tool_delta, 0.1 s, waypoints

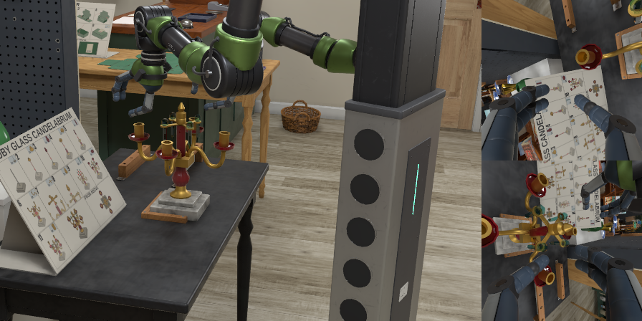R -85 445 1840, -78 62 -9, -63 -77 12, 37, tips 0 -28 145, 12 26 147, -12 27 146. L -273 451 1769, -53 76 36, 63 64 -43, 37, tips 0 27 145, 12 -27 147, -12 -27 147. Base. Camera 1491, 1 32 95, 100 -3 0

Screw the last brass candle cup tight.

R520491494507529449501t500501499i500500500m500500500 L506493506494471447499t500500500i500500500m500500500 B500500500
